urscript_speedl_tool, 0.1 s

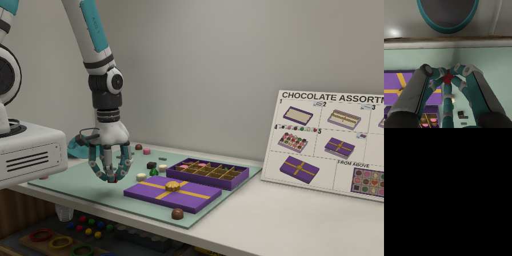R -220 330 935, 1 100 0, -6 0 100, 21, tips 0 -18 146, 19 -6 147, 9 13 146, -13 17 147, -18 -5 147. Base. Camera 401, 0 21 98, 100 1 0

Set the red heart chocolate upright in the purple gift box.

speedl(in_tool([-0.213, 0.100, -0.005, -0.01, -0.01, 0.80]), a=5)
rq_move(246)
set_thumb([0.000, 0.000, 0.000])
set_index([0.000, 0.000, 0.000])
set_middle([0.000, 0.000, 0.000])
set_ring([0.000, 0.000, 0.000])
set_little([0.000, 0.000, 0.000])
set_base([0.000, 0.000, 0.00])
